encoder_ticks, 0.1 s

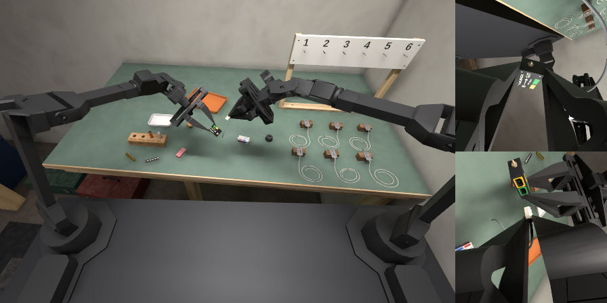R joints 50 10 89 40 38 33, 354 1 215, 15 79 -59, 3 60 80, 5. L joints 33 21 86 63 80 -137, 343 70 173, -46 -75 -48, 58 -66 48, 24. Camera -131 2 640, 62 2 -78, 3 -100 0
2613,2163,3065,2505,2480,2423,5,2427,2288,3026,2763,2962,487,24

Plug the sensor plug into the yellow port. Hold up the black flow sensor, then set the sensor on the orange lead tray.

2602,2180,3047,2536,2526,2392,1,2427,2288,3026,2763,2962,487,20
